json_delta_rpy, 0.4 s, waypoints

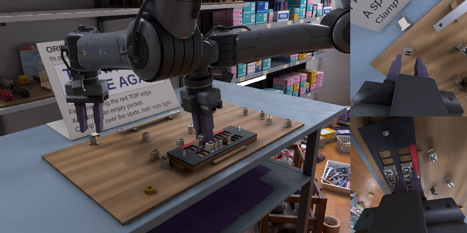R 249 4 852, -5 -11 -99, 100 -3 -4, 15. L 482 187 865, 0 0 -100, -78 -62 0, 32. Base. Camera -245 574 1177, 68 -65 -34, -70 -72 -3

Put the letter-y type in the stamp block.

{"right": {"position": {"x": 0.7, "y": 0.8, "z": -4.5}, "rotation": {"roll": 4.3, "pitch": -1.8, "yaw": -0.1}, "grip": 0.00}, "left": {"position": {"x": 0.2, "y": 0.5, "z": 0.1}, "rotation": {"roll": 0.0, "pitch": -0.1, "yaw": -0.1}}}
